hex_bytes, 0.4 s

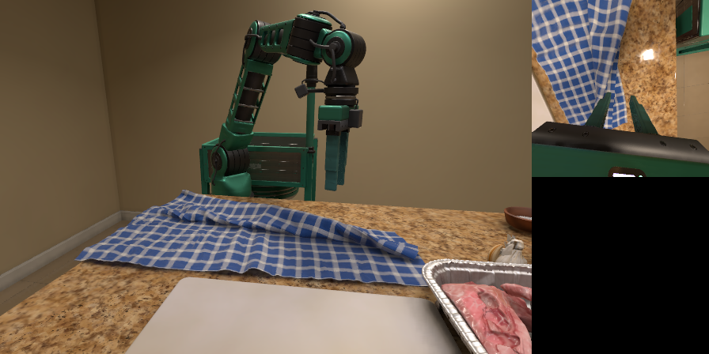R 152 186 678, -1 100 0, 50 1 87, 44. Camera 1207, 0 25 97, 100 0 0

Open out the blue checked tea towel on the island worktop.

3B17D58DF7E980985AA8C
